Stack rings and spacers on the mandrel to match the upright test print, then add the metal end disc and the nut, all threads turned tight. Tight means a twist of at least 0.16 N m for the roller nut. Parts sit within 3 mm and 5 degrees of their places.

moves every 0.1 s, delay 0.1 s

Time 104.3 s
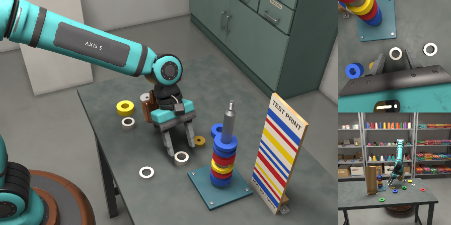C542 R513692428523589462415500448057

hold
hold
hold
R499499499
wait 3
R499509500
R499518500
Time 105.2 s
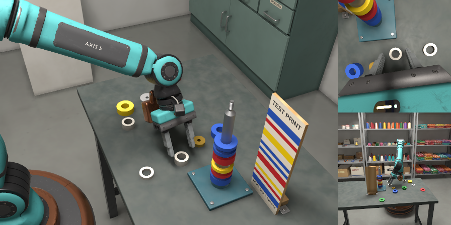C542 R513693427523589462415500448057

R499521500
R499514500
R499507500
hold
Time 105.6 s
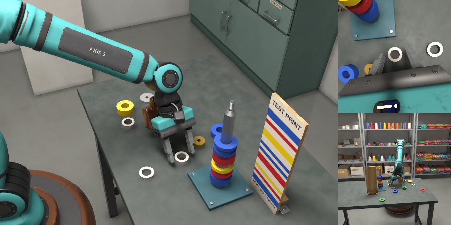C542 R513699428523589462414500448057

hold
R499499500500500500472
hold
hold
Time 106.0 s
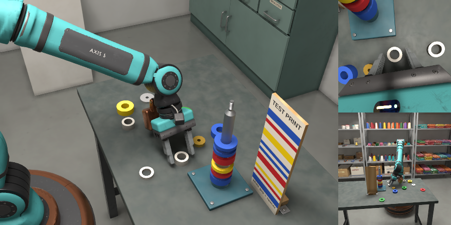C542 R513700427523589462415500448054

hold
hold
hold
R499484500
R500469500
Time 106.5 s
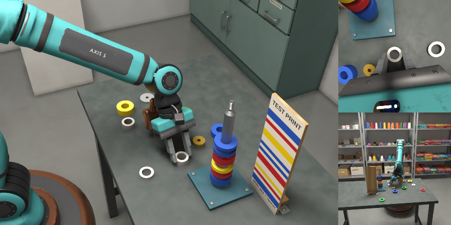C542 R513700428523589462415500448038

R501452499
R503445497
R506441494
R509441491
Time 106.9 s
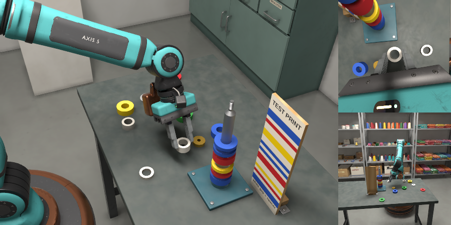C542 R514683427523590462415500448038

R511442490
R512442489
R513443488
R514443487
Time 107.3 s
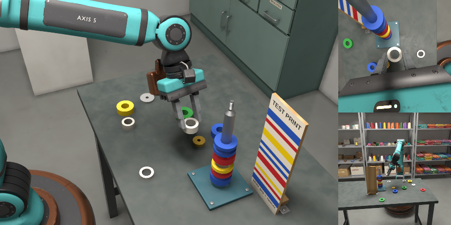C542 R518661423523590462415500448038

R515444487
R516443486
R516444485
R517446484
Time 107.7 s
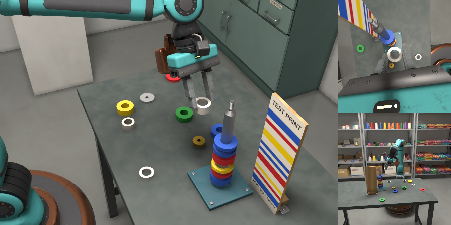C542 R524641418523590462415500448038

R521454481
R525465479
R526482478
R524496481
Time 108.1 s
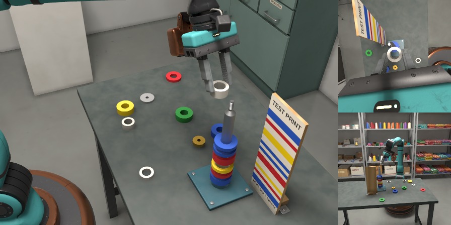C542 R532625411523590462415500448038

R515502487
hold
hold
hold
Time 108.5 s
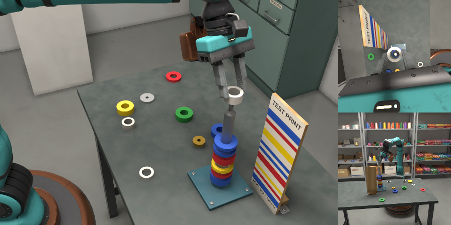C542 R538625407523590462415500448038

hold
hold
hold
R498498501
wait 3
R498508501
R498518501
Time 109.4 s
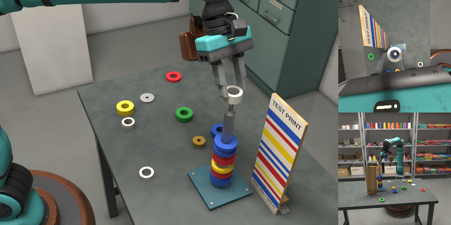C542 R538625407523589462415500448038

R499525501
R499525500
R499526500
R498528500
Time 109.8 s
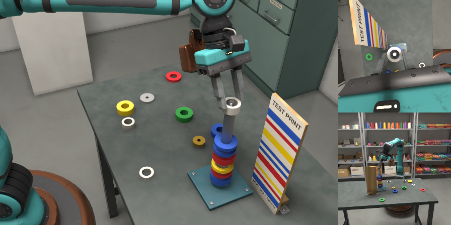C542 R538635407523589462414500448038

R498535501
R498540501
R498539500
R498533500
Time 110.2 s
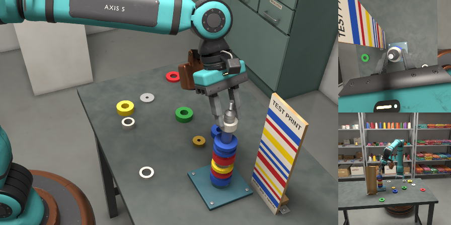C542 R538648407523589461414500448038

R499524500
R499516501500500500519
hold
R498502501
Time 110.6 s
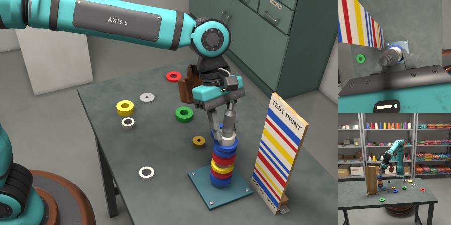C542 R538657407523589462414500448050

hold
R499499500
hold
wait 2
R490496514500500500516
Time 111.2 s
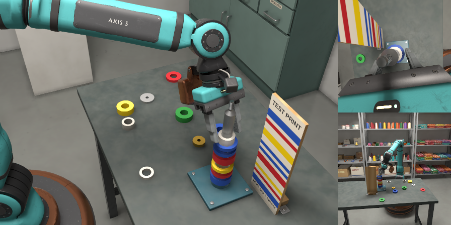C542 R538658407523589462414500448057

R481495529
R471497542
R465503545
R462512544
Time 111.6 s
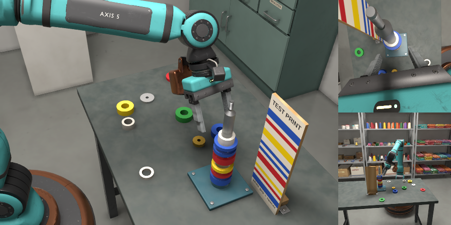C542 R531657418523589461415500448073

R459518543
R458522542501500500500
R458523542
R458523542
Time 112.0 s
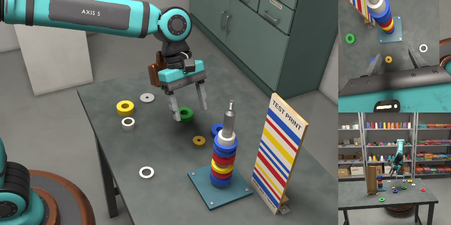C542 R516664434523589461414500448073

R458523542
R458524541
R458524541
R458524541
